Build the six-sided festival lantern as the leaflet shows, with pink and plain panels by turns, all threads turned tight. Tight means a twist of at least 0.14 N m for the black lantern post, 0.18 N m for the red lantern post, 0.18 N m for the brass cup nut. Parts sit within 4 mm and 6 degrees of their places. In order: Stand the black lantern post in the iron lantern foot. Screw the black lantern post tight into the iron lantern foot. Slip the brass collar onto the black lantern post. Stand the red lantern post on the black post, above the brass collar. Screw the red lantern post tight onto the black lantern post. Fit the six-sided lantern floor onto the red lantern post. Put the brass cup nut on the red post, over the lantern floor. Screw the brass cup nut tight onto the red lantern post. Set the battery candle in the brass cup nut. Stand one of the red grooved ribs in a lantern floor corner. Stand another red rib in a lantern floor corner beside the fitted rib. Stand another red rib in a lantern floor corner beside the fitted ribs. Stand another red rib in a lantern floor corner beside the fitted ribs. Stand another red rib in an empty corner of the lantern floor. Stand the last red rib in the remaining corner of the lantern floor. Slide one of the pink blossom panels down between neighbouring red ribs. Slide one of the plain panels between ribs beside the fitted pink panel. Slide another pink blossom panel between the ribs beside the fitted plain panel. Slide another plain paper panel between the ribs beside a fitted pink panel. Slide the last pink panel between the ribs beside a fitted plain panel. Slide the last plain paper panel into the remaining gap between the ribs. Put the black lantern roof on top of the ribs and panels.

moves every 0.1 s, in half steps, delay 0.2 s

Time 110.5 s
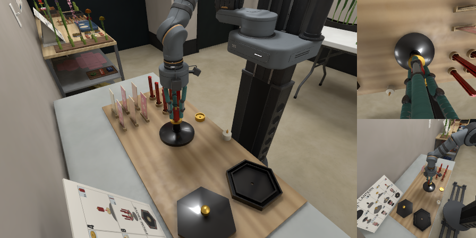C540 R490621406500600500416500555028e516515447

R500500500500612500500e507516507
R500500500500612500500
R500500500498612500500
R500500500500612500500
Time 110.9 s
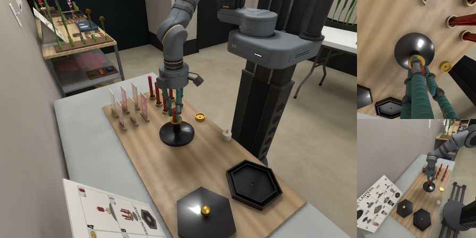C540 R490621406500600500484500599028e517518449

R500500500500612500500
R500500500498610500500e507518507
R500500500498610500500
R500500500500612500500
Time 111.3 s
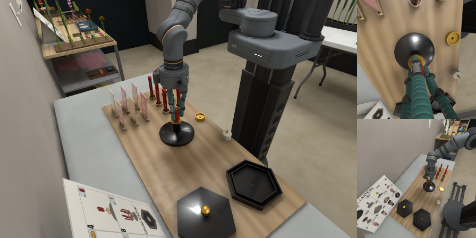C540 R490621406500600500562500578028e518520450

R500500500500612500500
R500500500498612500500
R500500500500612500500e509520509
R500500500500612500500
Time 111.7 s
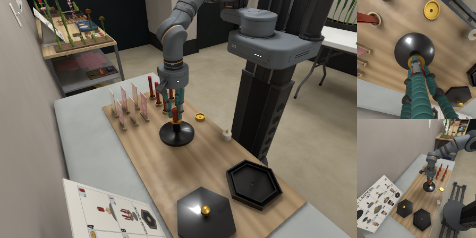C540 R490621406500600500600500508028e519523450

R500500500498586500500
R500500500500542500500
hold
hold
